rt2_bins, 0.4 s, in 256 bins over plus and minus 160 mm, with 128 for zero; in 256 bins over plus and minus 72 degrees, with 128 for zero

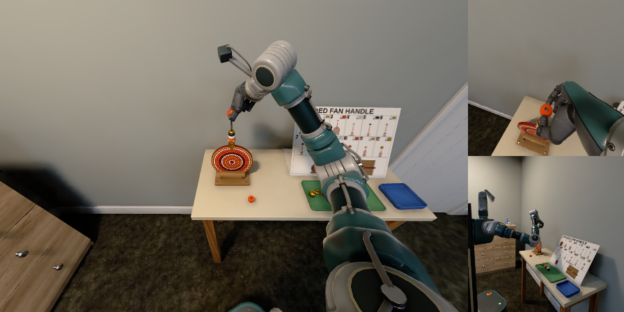R 561 -229 303, 20 38 -90, 89 -46 0, 11, tips 17 27 107, 18 64 108, 7 43 66, -9 39 59, -21 40 53. Base. Head -25 42. Camera 128 -40 556, 67 -31 -67, -42 -91 0

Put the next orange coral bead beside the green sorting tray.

0 116 109 156 128 128 128 255 128 128 128 128 128 128 128 129 125 127 129 127 128 129 127 128 128 128 128 128
